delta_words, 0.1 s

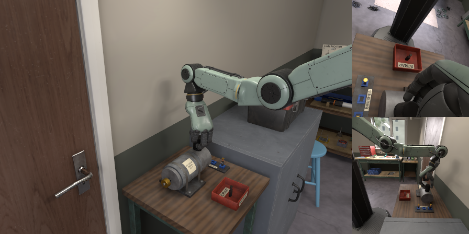R 94 516 922, -13 94 32, 34 35 -87, 35, tips 20 28 149, 30 82 150, 8 82 150, -13 48 80. Camera 673, 0 41 91, 100 -1 0

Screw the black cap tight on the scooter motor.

R right 0 tipaway 0 close 1t499502499i500499500m500501500r500500499
